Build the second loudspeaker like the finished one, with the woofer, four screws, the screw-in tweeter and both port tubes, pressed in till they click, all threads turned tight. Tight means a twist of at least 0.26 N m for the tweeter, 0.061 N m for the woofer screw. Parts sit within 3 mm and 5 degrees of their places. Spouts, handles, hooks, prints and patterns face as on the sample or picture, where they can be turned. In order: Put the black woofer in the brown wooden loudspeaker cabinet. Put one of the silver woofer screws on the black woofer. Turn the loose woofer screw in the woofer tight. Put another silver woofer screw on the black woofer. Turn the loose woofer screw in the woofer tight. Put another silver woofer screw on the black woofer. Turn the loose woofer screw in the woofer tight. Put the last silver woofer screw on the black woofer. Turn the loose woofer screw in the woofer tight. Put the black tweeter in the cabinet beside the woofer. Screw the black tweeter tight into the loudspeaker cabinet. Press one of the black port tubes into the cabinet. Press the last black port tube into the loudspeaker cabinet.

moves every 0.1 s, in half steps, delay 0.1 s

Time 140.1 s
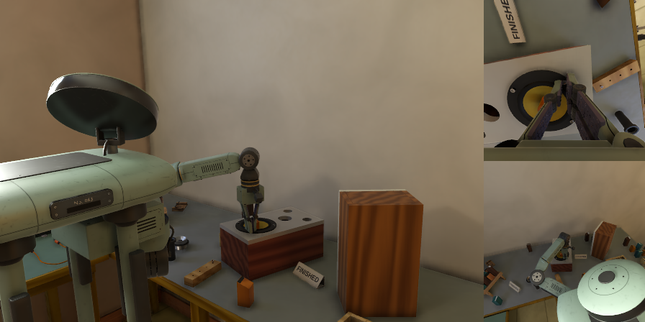C511 R503628596500600500403500474007e415588597

R506500501500614500500e508502501
R506500499502616500500e506496499
R504500499502614500500
R505500497500614500500e505510505
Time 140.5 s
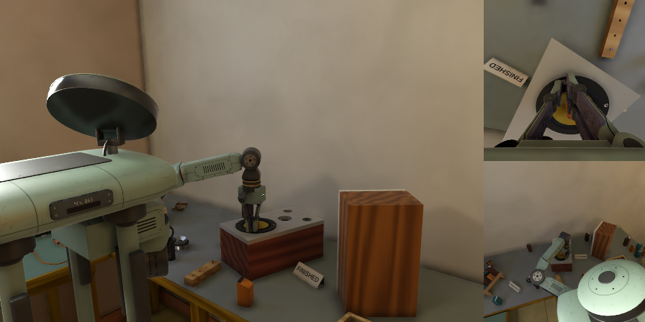C511 R504628596500600500417500556007e417588597

R503500496500608500510e502498500
R502500498500566500506
R500500500500524500500
hold
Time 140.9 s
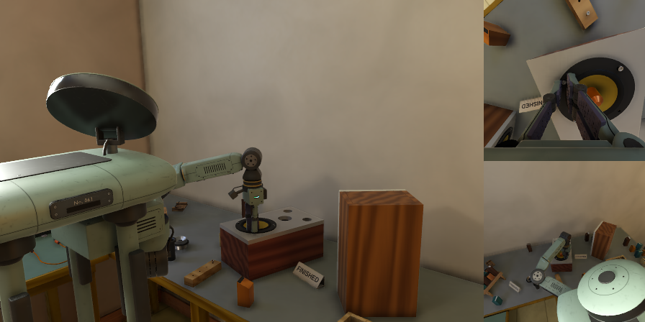C511 R505628595500600500474500597012e418589598

R500500500500492500500
R500500502500452500500
R497500504500408500500e488464486
R495500505500388500500
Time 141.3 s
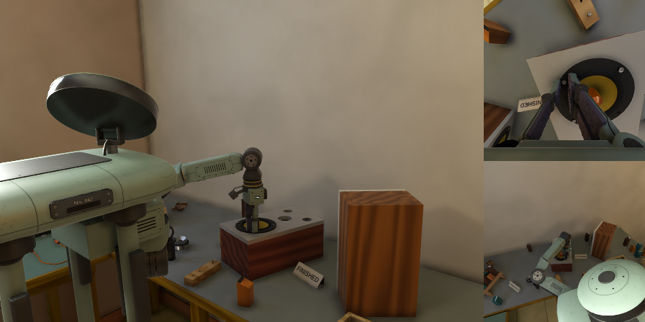C511 R505628595500600500462500592013e417588597

R495500505500384500500
R495500503500382500500e490474488
R494500501500382498500e491488492
R494500499500384498500e492496497
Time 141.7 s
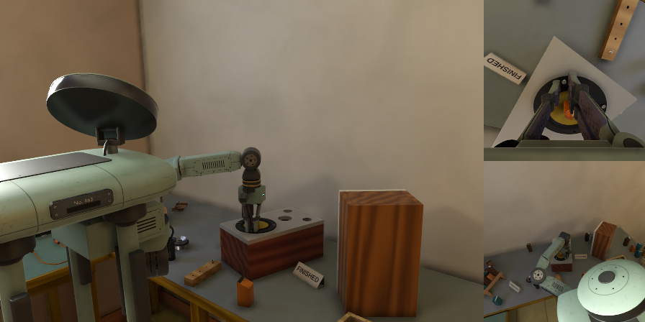C511 R504628596500600500405500531013e415580594

R494500499500382500500e494496497
R494500499500384500500e496506501
R494500497500386500500e494500499
R495500495500386500500e496500499
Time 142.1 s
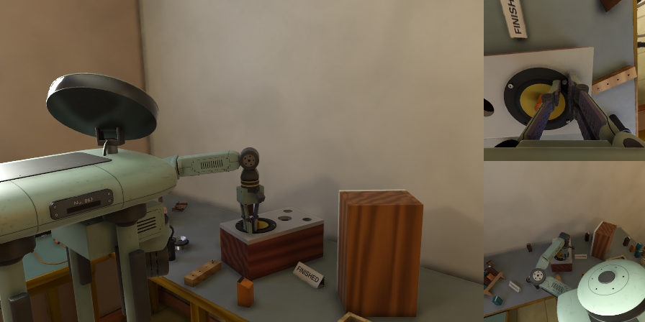C511 R503628596500600500416500446013e413580593

R497500495500382500500e496494497
R499500494500382500500e498504502
R499500494500386500500e500502500
R501500494500386500500e500502500
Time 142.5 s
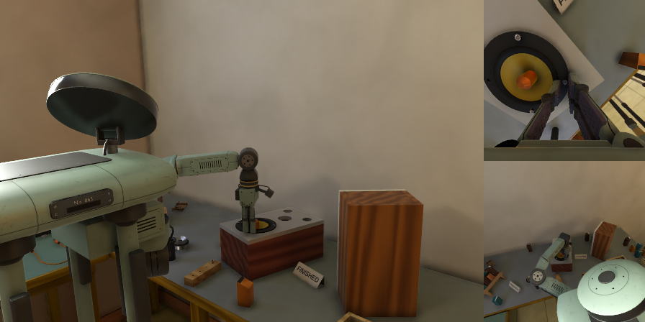C511 R502628595500600500488500401013e413580593

R503500494500384500500e502504502
R505500493500384500500e502498500
R505500495500384500500e504504503
R505500497500384500500e502494498
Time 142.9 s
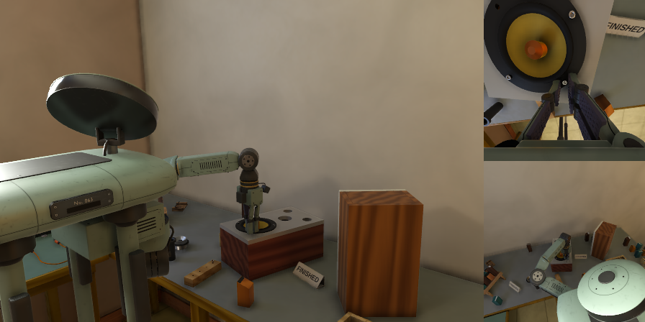C511 R502628594500600500568500427013e413580593

R506500499500386500500e504498501
R506500499500384500500e504498501
R506500499500392500487e506506503
R504500501500434500500
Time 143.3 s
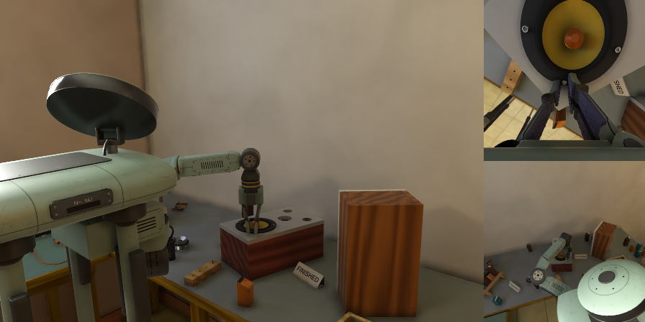C511 R504628593500600500600500506013e414579593

R502500500500476500500
hold
hold
hold
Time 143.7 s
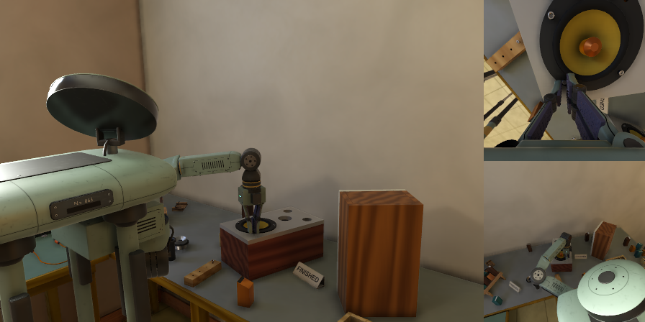C511 R504628593500600500594500535007e415580593

hold
hold
hold
hold
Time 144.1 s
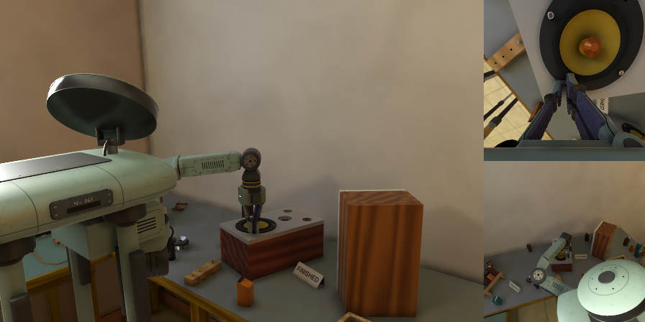C511 R504628593500600500594500535006e415580593

R498500500500548500500e500524510
R494500499500594500500
R494500501500610500500
R493500503500612500500
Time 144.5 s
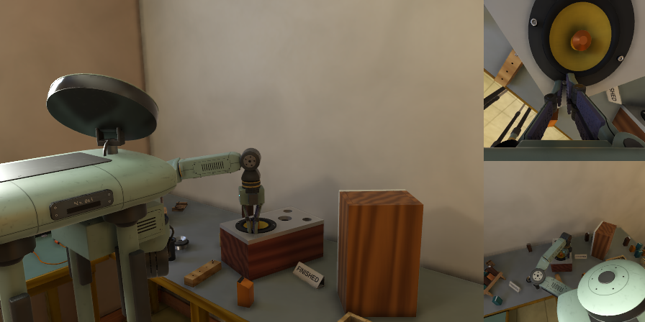C511 R504628593500600500600500500006e415584595

R493500503500616500500e497516506
R495500505500614500500e494500499
R495500505500612500500e494494497
R497500508500612500500e498500500
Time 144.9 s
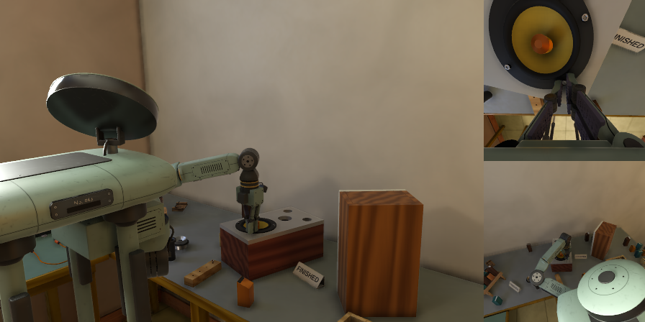C511 R502628593500600500566500425006e415588597

R499500508500612500500e500498500
R499500508500614500500e502500500
R501500506500614500500e502494498
R503500507502614500500
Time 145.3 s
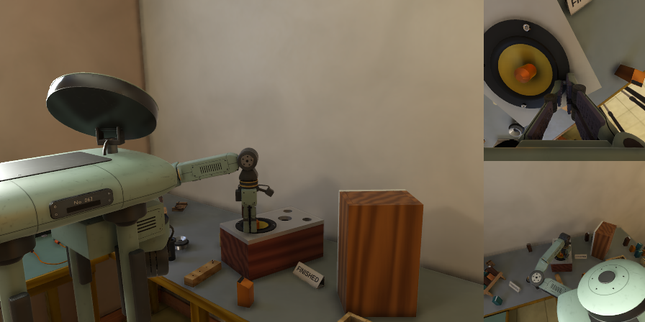C511 R502628595500600500487500401006e414588597

R503500507502614500500e504496499
R505500505500614500500
R505500505500614500500e504494499
R506500503500612500500
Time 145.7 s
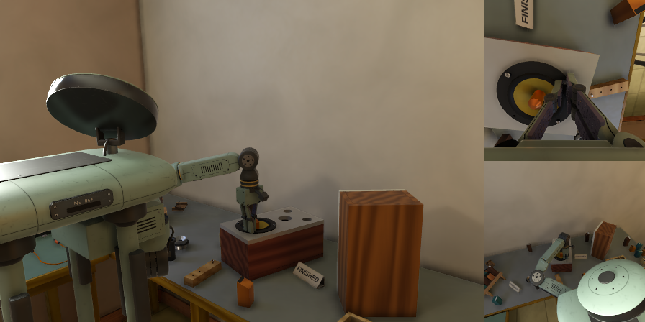C511 R503628596500600500416500446006e415589597

R506500501502612500500e504494499
R506500501500612500500e504494499
R506500499500614500500e504498501
R504500499500608500500e504498501
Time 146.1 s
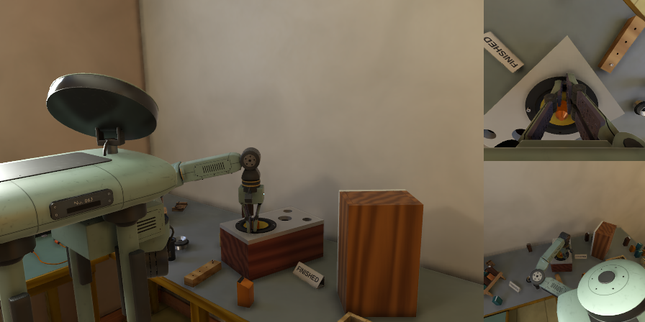C511 R504628596500600500404500527006e416588597

R502500498500566500500
R500500500500526500500
R500500500
hold
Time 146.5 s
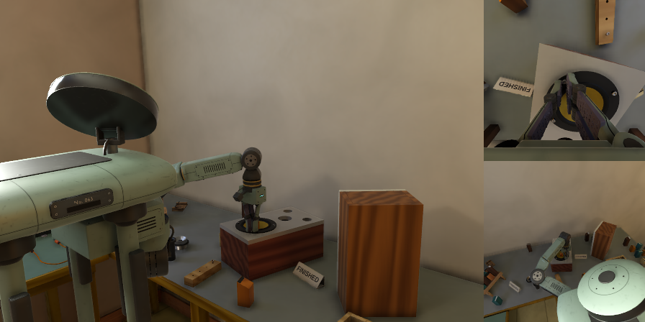C511 R505628596500600500429500571007e417588597

R500500500500500500510
R500500500500500500509
hold
hold
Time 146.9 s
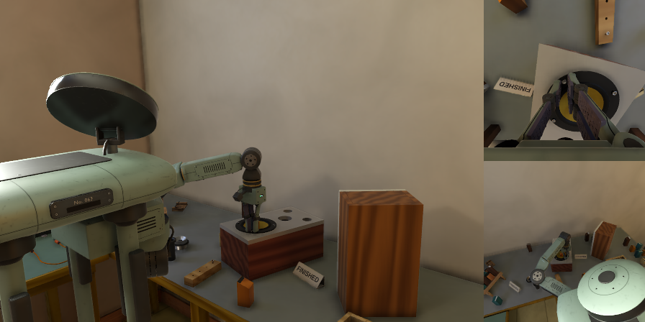C511 R505628596500600500430500571014e417588597

hold
hold
hold
R500486500
R494468501502494500504
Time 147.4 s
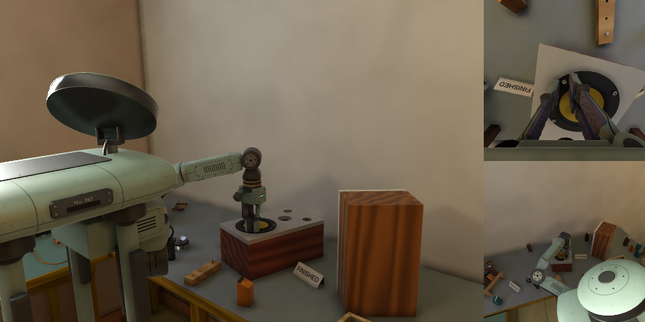C511 R505628596500600500430500571016e417588597

R473456504505474497500
R448456507505454493500
R430472508506438491500e417470466
R419490511508428491500
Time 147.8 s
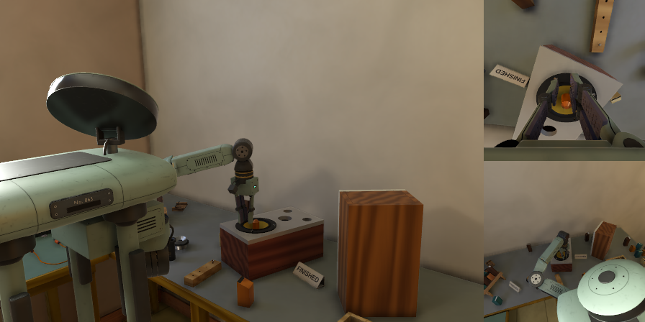C511 R497619597503600503414501552020e411584594

R421500509505426493500
R423506509501424494500
R428514508499426494500
R432526509497426495500
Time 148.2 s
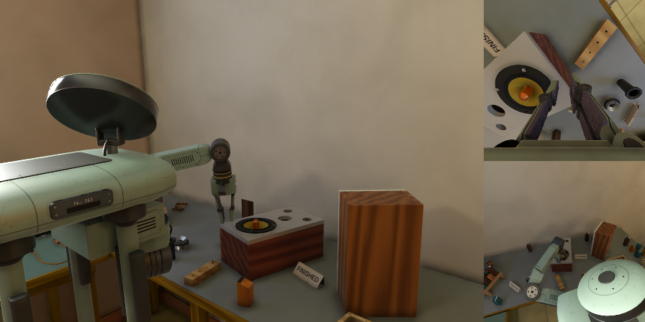C511 R480620599505599509400505498020e391579585

R440542506494424497500
R454556506492424499500e462526487
R469572505490426500500e477536502
R479584503488428500500e487524502
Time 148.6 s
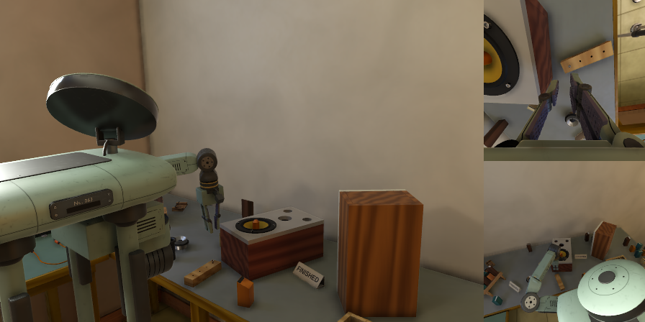C511 R468630600503600507418506443020e379581578

R490582500489438502500
R496574497491452503500
R500556500496472501500
R500538500
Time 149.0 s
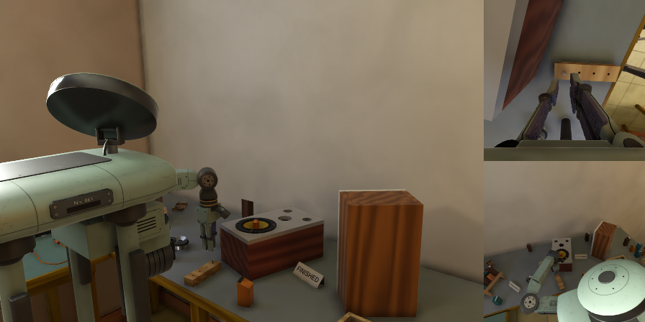C511 R466647600499600500448500414020e378585579

R500518498
hold
hold
hold
R500512500500500500496
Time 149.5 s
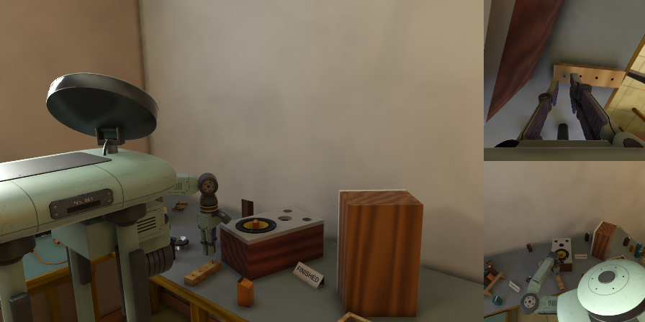C511 R466651600500600500450500413020e378587580

R500524500
R500528500
R500524502
R500520500
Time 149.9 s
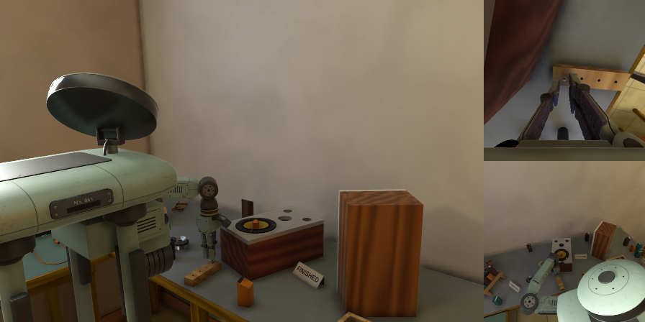C511 R466655600500600500450500413016e378589581

R500514500
R500508500
hold
hold
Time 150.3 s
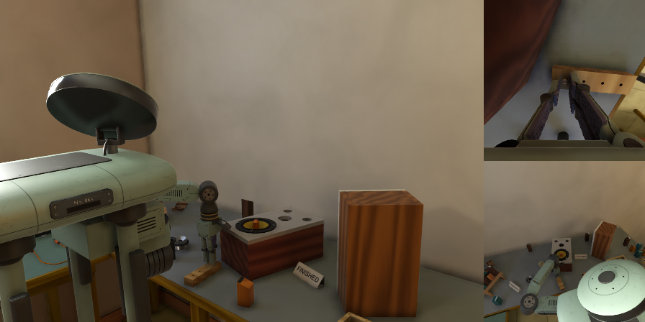C511 R466658600500600500450500413016e378590581

hold
R500500500500500500484
hold
hold
hold
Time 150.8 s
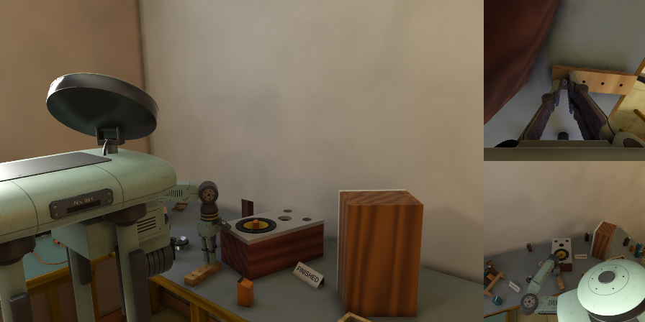C511 R466658600500600500450500413009e378590581

hold
hold
hold
hold
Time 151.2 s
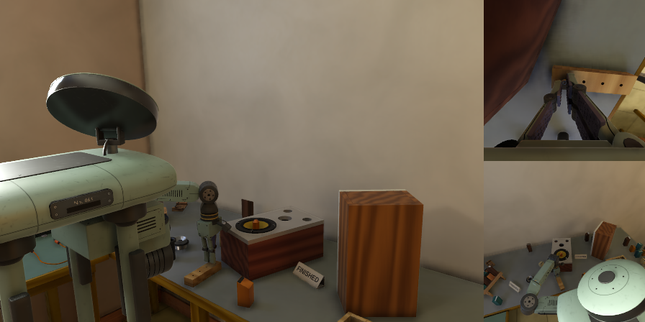C511 R466658600500600500450500413007e378590581

hold
hold
R498484500
R498466500500494500500
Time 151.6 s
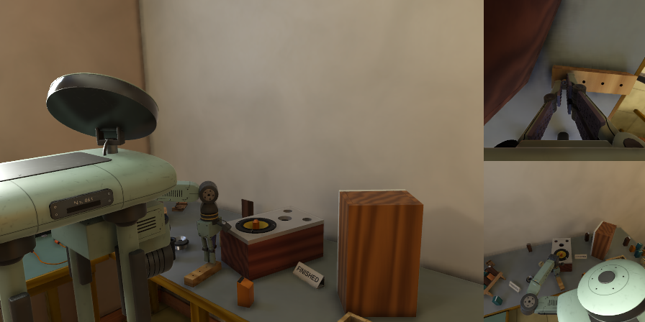C511 R466658600500600500450500413007e378590581

R500446500500474500500
R502432500500452500500e503476492
R502422500500436500500e501480492
R500424500500428500500e503484494
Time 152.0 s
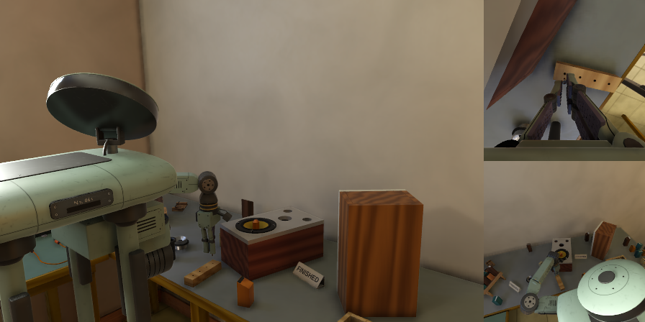C511 R466647600500600500467500405007e378585580

R502428502500424500500e507478495
R506434503498422500500e511470494
R511440506500424500500e518478503
R517442509500422500500e524490512
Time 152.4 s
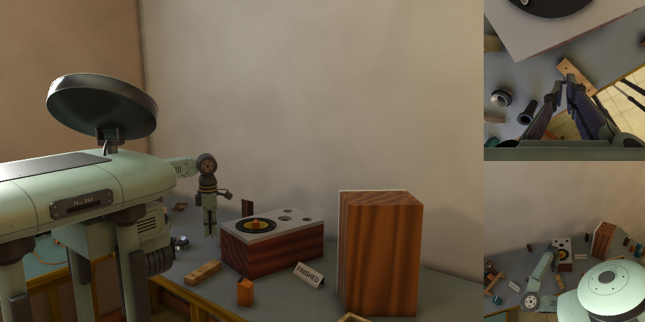C511 R466632600500600500523500403007e379580578

R524450514500422500500e530490515
R530458517500422500500e535494520
R537466521500422500500e542484517
R541474523500424500500e544484518
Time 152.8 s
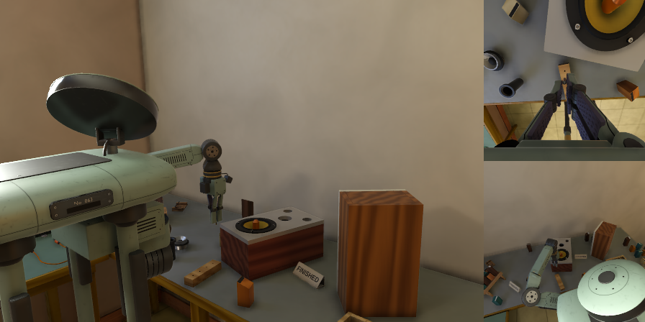C511 R471620603500600500573500432007e386578581

R544482526500424500500e547488520
R546488526502422500500e548486516
R546494526502424500500e547498520
R550498529500422498500e548496518
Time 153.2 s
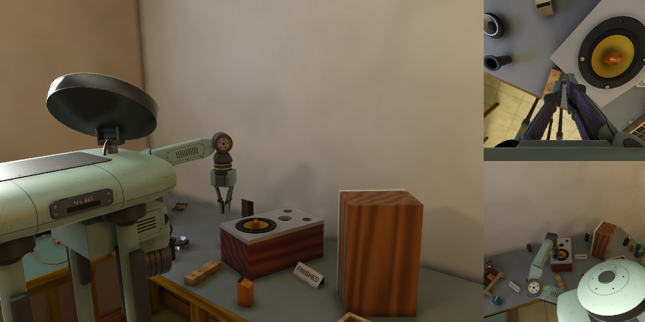C511 R481616609500600499599500483007e396575585

R550502529500424498500e549504521
R550500529502424500500e552504519
R552500529502422500500e555492511
R555500532502422500500e559496512
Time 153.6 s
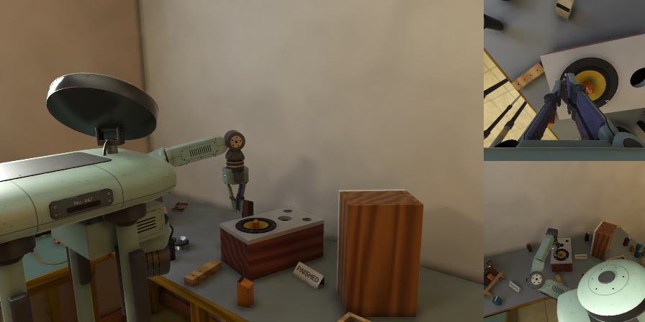C511 R492615615500600499591500541007e408575590

R561500535502422498500e564506515
R563504535500426498500e567504511
R561514535500432498500e566502507
R557524532502438500500
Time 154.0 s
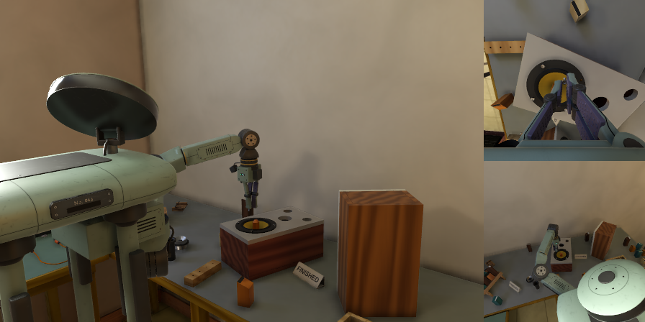C511 R505616622500600499554501584007e422575592

R535530520502460500500
R515530509502482498500
R502518502500494498500
R498506500
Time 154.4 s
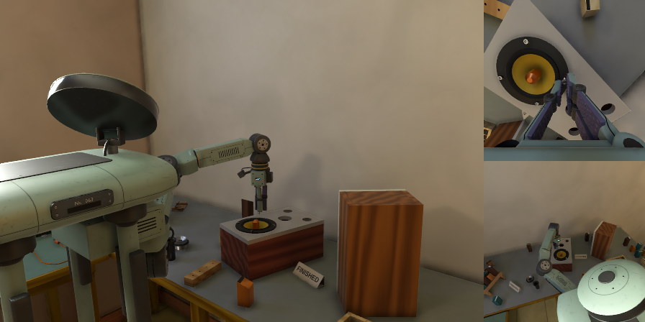C511 R513622627500600500525500597007e431577593

R500502500500500500500
hold
hold
R500508498
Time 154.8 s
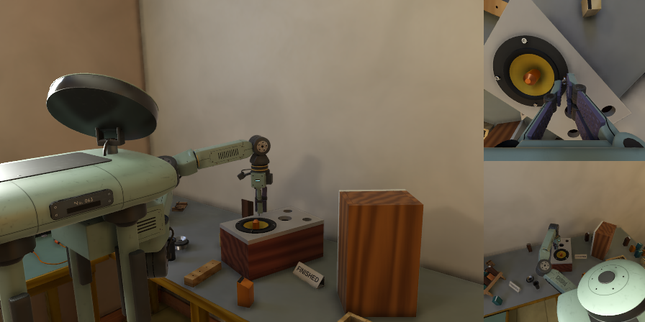C511 R513623627500600500524500597007e430577594

R502514498
R502516500
R500514500
R498512500
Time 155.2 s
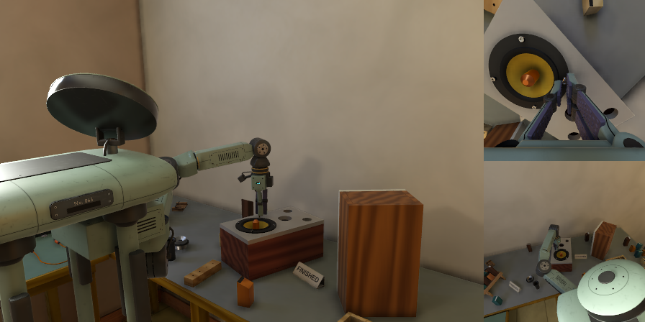C511 R513625627500600500524500597007e430578594

R500512502
R500512502
R500510500
hold
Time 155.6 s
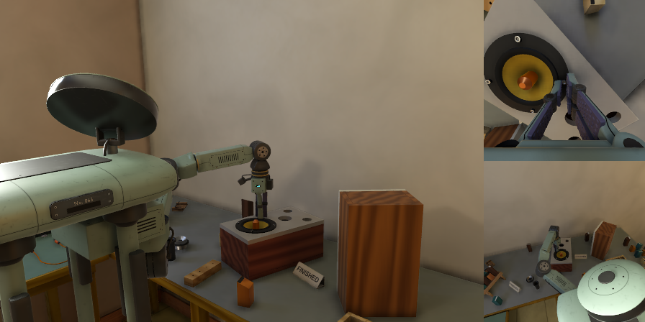C511 R513628627500600500525500597007e430579595

hold
R498504498500546500500
R497504495500594500500
R497504495500608500500
R494504497500612500500
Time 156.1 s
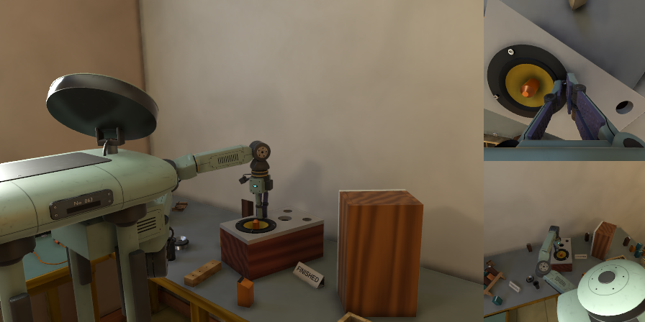C511 R513628626500600500555500583007e429581595

R494504497500614500500
R494504499500612500500
R494504501500612502500
R494504501500612502500
